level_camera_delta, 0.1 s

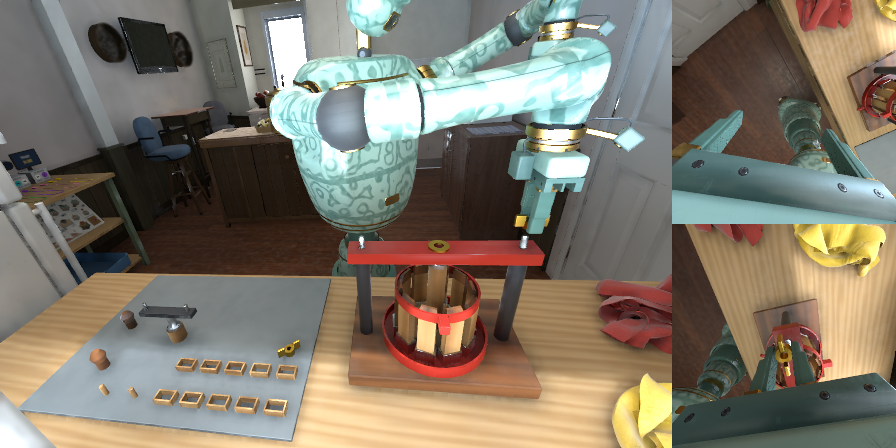R 295 251 431, -1 100 1, -12 0 -99, 21. L 490 116 778, 0 100 0, -79 0 -62, 110. Base. Camera 543, -4 47 88, 100 9 0

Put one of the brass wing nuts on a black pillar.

R492512497499500501479 L500500500 B500500500
